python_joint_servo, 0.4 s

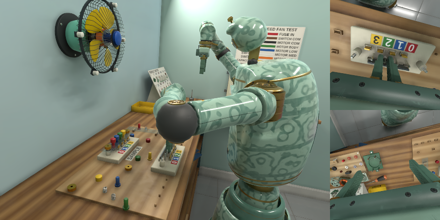R joints 148 60 -86 125 -101 141 -161, 333 -250 322, 0 0 -100, 0 100 0, 110. L joints 100 52 -91 133 119 -107 116, 396 187 57, 1 0 -100, 0 100 0, 11. Torso joints 212. Base. Camera 250 873 426, 23 -93 -30, -96 -26 6
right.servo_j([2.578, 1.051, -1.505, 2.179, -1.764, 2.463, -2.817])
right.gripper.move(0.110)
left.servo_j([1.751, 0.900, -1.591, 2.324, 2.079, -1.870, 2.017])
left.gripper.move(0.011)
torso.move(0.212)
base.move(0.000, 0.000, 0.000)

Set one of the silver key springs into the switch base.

left.servo_j([1.732, 0.899, -1.595, 2.321, 2.052, -1.862, 2.011])
left.gripper.move(0.000)
